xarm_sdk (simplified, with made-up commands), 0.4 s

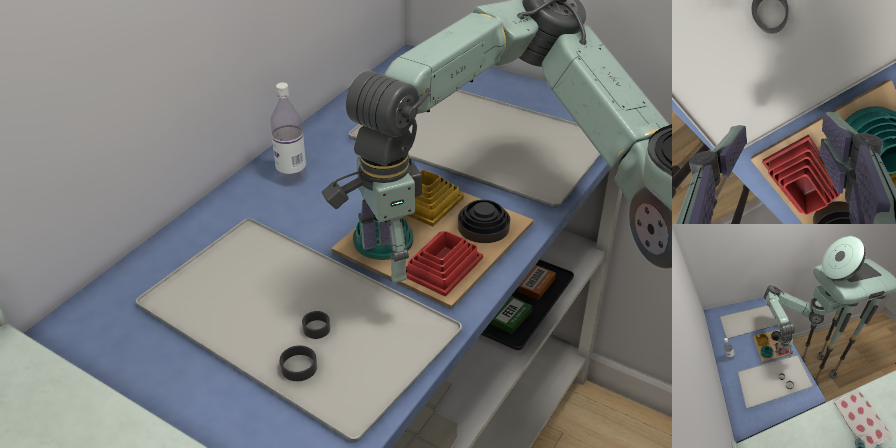R 568 190 95, 0 -1 -100, 82 -57 0, 70. Base. Camera 49 944 883, 49 -61 -62, -81 -59 -6
arm.set_servo_cartesian([567.8, 190.2, 95.3, 180.0, 0.4, 55.0])
arm.set_gripper_position(495)
base.move(0.0, 0.0, 0.0)

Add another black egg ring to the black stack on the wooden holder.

arm.set_servo_cartesian([584.0, 286.1, 82.3, 180.3, -0.1, 41.0])
